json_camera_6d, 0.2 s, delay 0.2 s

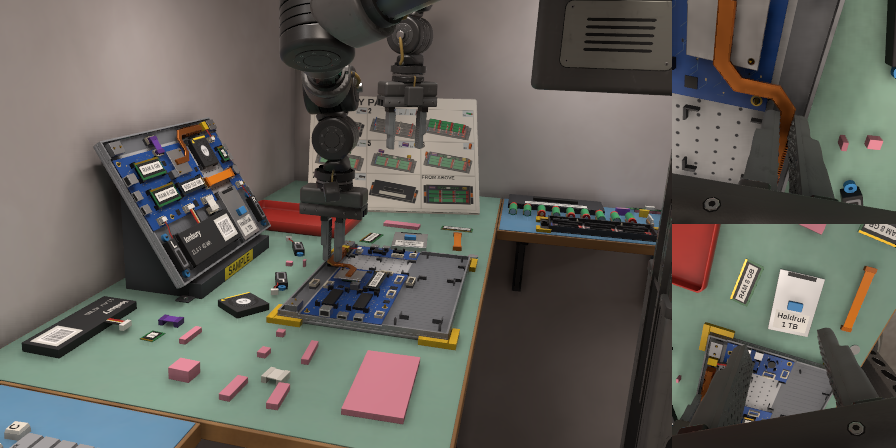R 139 -164 1334, -2 96 27, 96 -5 28, 51. L -6 53 1172, -3 96 27, -96 -10 26, 9. Base. Camera 1222, 3 -96 -27
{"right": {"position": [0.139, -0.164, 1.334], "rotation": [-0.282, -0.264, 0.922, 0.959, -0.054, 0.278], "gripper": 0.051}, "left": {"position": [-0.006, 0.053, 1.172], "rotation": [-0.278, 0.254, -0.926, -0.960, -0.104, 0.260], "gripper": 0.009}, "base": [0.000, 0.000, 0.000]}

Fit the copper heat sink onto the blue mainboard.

{"right": {"position": [0.139, -0.164, 1.334], "rotation": [-0.281, -0.265, 0.922, 0.959, -0.052, 0.277], "gripper": 0.051}, "left": {"position": [-0.006, 0.058, 1.174], "rotation": [-0.278, 0.254, -0.926, -0.960, -0.104, 0.260], "gripper": 0.005}, "base": [0.000, 0.000, 0.000]}
